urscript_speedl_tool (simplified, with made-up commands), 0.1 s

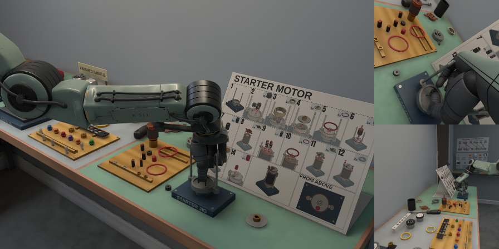R 41 524 813, 3 100 -9, 19 8 98, 5, tips 23 39 129, 24 74 131, 8 52 90, -13 49 80. Base. Camera 580, 0 42 91, 100 1 0

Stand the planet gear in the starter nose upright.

speedl(in_tool([-0.001, 0.000, 0.022, 0.00, 0.00, 0.00]), a=5)
rq_move(244)
set_thumb([0.000, 0.000, 0.000])
set_index([0.000, 0.000, 0.000])
set_middle([0.000, 0.000, 0.000])
set_ring([0.000, 0.000, 0.000])
set_base([0.000, 0.000, 0.00])
